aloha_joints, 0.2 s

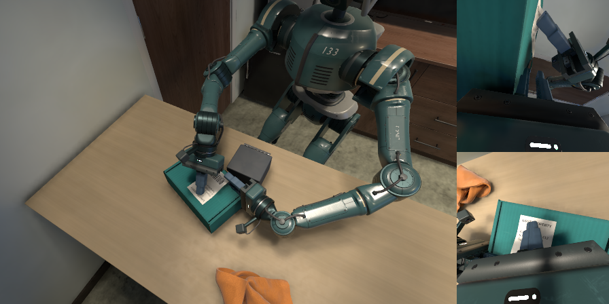R joints 73 -1 -60 58 -130 73 25, 641 69 92, 45 31 -84, 45 -89 -9, 0. L joints 70 42 -88 69 -6 58 -15, 552 96 95, 6 -99 -9, 1 -9 100, 15. Torso joints 308. Base. Camera 780 377 734, -37 -46 -81, -77 64 -1
[1.219, 0.734, -1.537, 1.208, -0.112, 1.013, -0.267, 0.13, 1.267, -0.010, -1.042, 1.017, -2.271, 1.273, 0.437, 0.00, 0.308, 0.000, 0.000, 0.000]

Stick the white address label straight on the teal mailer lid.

[1.219, 0.730, -1.537, 1.197, -0.111, 1.022, -0.266, 0.16, 1.258, -0.022, -1.048, 0.984, -2.267, 1.264, 0.424, 0.00, 0.307, 0.000, 0.000, 0.000]
